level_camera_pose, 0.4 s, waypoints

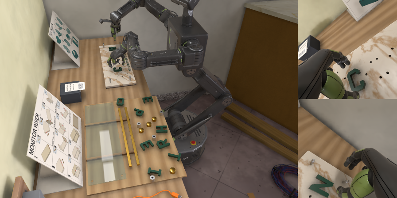R -252 875 1752, 1 100 0, -21 0 98, 50, tips 15 14 124, 24 79 125, 6 79 125, -10 40 66, -22 39 59. L -203 921 1439, 0 100 1, 97 -1 23, 66, tips 15 -6 124, 24 -87 126, 7 -88 125, -10 -40 66, -22 -39 60. Base. Camera 984, 1 65 76, 100 -1 0
R437719688501600500479500598050t500500500i500500500m500500500r500500500l500500500 L449730610500600501597499523066t500500500i500500500m500500500r500500500l500500500 B500500500

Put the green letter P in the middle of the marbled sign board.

R437719688500600501478499598049i499501500r500500499 L450726608499600500597501523054t500494500i500506500m500506500r500500499
